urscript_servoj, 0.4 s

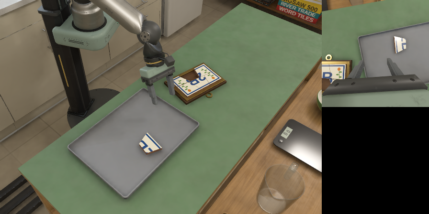R joints -102 -47 -125 93 -61 42 33, 524 -429 107, 32 -28 -91, -55 -83 7, 68. Torso joints 514. Camera 693 -1129 864, -16 64 -75, 96 27 2
servoj([-1.7816, -0.8154, -2.1804, 1.6316, -1.0630, 0.7408, 0.5839])
rq_move(96)
set_torso([0.514])

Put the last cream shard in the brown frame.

servoj([-1.7818, -1.0052, -2.1765, 1.2967, -1.0073, 0.8784, 0.3418])
